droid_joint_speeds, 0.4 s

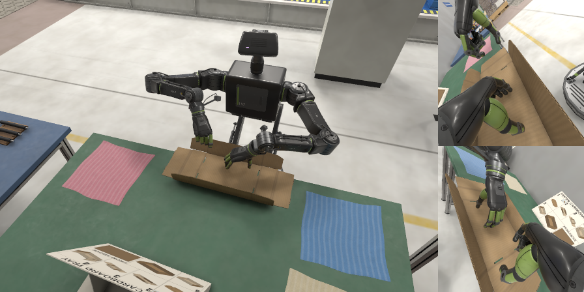R joints 104 55 -83 124 84 -66 36, 432 -121 103, 7 5 -100, 79 60 9, 36, tips 16 9 120, 16 77 108, 6 43 74, -10 40 66, -22 39 59. L joints 83 34 -71 98 102 -73 -24, 449 38 29, -2 1 -100, -6 100 2, 76, tips 15 -1 125, 21 -92 125, 4 -93 125, -12 -93 122, -27 -93 108. Torso joints 237. Base. Camera 1233 220 1014, -64 -23 -73, -32 95 -2

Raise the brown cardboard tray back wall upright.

[-0.01, 0.00, 0.01, 0.32, -0.18, -0.05, 0.39, 0.79, 0.002, 0.027, 0.000, 0.005, -0.027, -0.007, 0.000, 0.000, -0.007, 0.000, 0.000, -0.007, 0.002, 0.000, -0.005, -0.01, -0.04, 0.04, -0.25, 0.06, -0.08, -0.28, 0.20, 0.000, 0.000, 0.000, 0.000, 0.000, 0.000, 0.000, 0.000, 0.000, 0.000, 0.000, 0.000, 0.000, 0.000, 0.000, 0.000, 0.000, 0.000, 0.000]
